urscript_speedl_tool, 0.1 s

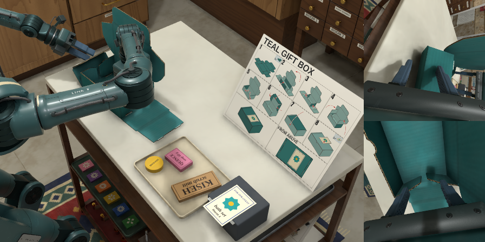R -162 1028 1192, 0 100 1, 71 -1 70, 68. L -337 1040 1391, 83 55 -4, 46 -74 -49, 53. Base. Camera 1108, -1 70 71, 100 1 0

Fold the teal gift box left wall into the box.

speedl(in_tool([0.000, 0.000, 0.000, 0.00, 0.00, 0.00]), a=5) # right
rq_move(95) # right
speedl(in_tool([-0.036, 0.082, 0.050, 0.19, -0.04, 0.16]), a=5) # left
rq_move(129) # left
set_base([0.000, 0.000, 0.00])
